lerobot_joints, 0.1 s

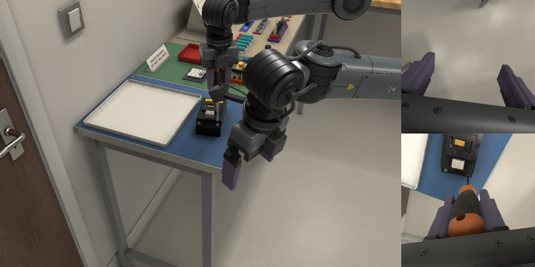R joints 6 -4 12 88 -52 -96 -48, 444 -239 184, 0 0 -100, -100 5 0, 35. L joints 12 -5 -12 90 30 -100 101, 500 145 250, 5 -14 -99, -89 -46 2, 94. Torso joints 768. Base. Camera 704 599 742, -18 -74 -64, -97 25 -1
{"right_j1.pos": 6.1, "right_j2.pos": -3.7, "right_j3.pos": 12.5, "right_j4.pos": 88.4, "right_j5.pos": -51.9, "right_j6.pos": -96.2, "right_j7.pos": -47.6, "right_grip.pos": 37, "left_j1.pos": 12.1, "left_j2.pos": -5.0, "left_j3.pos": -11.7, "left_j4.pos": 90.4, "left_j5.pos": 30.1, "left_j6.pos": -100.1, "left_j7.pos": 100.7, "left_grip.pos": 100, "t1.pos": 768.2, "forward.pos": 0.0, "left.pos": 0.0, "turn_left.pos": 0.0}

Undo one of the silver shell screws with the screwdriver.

{"right_j1.pos": 8.0, "right_j2.pos": -3.7, "right_j3.pos": 14.4, "right_j4.pos": 85.9, "right_j5.pos": -64.2, "right_j6.pos": -96.5, "right_j7.pos": -64.8, "right_grip.pos": 0, "left_j1.pos": 12.1, "left_j2.pos": -5.0, "left_j3.pos": -11.7, "left_j4.pos": 90.4, "left_j5.pos": 30.1, "left_j6.pos": -100.1, "left_j7.pos": 100.7, "left_grip.pos": 100, "t1.pos": 768.0, "forward.pos": 0.1, "left.pos": 0.1, "turn_left.pos": 0.0}
